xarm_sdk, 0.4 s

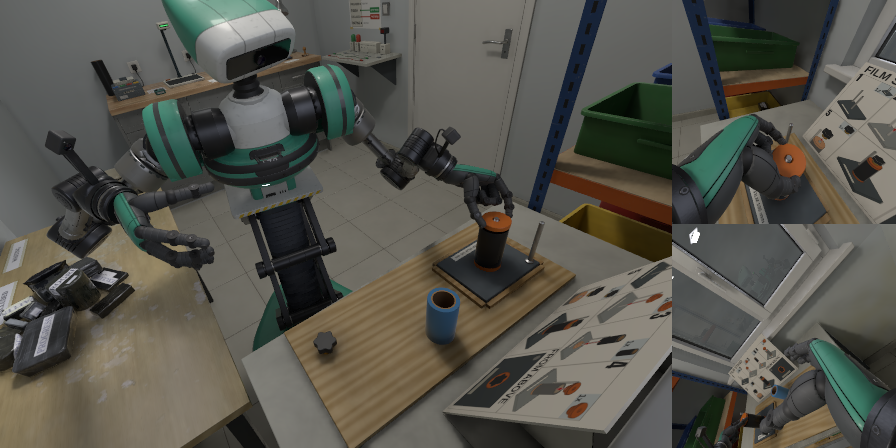R 470 -148 343, 17 98 -12, 95 -19 -24, 96, tips 15 -12 123, 21 106 124, 4 106 125, -13 107 122, -28 104 102. L 506 385 159, 70 -2 -71, -2 -100 0, 35, tips 15 -12 124, 15 -78 125, 6 -45 63, -10 -42 56, -22 -42 51. Camera 909 -77 591, -77 22 -60, 36 92 -13
right.set_servo_cartesian([469.7, -147.7, 343.5, -115.7, -74.5, 15.2])
right.set_gripper_position(850)
right.move_thumb(14.9, -12.0, 123.1)
right.move_index(21.1, 105.6, 124.2)
right.move_middle(3.9, 106.3, 125.3)
right.move_ring(-12.6, 106.7, 121.6)
right.move_little(-28.1, 104.4, 102.2)
left.set_servo_cartesian([505.7, 384.5, 158.7, -180.0, -44.5, -1.4])
left.set_gripper_position(306)
left.move_thumb(14.8, -11.8, 124.4)
left.move_index(15.1, -77.9, 125.3)
left.move_middle(6.0, -44.9, 63.1)
left.move_ring(-10.0, -42.0, 56.1)
left.move_little(-21.9, -42.2, 50.7)

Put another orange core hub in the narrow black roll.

right.set_servo_cartesian([469.6, -147.8, 343.6, -115.7, -74.5, 15.2])
left.set_servo_cartesian([505.4, 384.4, 151.3, -180.0, -44.5, -1.5])
left.set_gripper_position(171)
left.move_thumb(16.3, -24.8, 123.4)
left.move_index(16.2, -66.1, 123.5)
left.move_middle(6.0, -44.9, 63.0)
left.move_ring(-10.1, -42.6, 56.0)
left.move_little(-21.6, -42.2, 50.6)
